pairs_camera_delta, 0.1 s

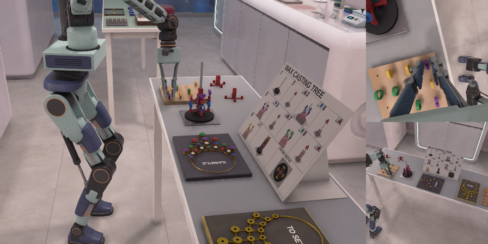R -56 -122 1669, 2 99 17, -98 5 -17, 20. Base. Camera 658, 3 -90 -43

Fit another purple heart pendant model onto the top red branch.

position x=+0 y=+0 z=+0 grip=-12 | base forward=+0 left=+0 turn_left=+0.0
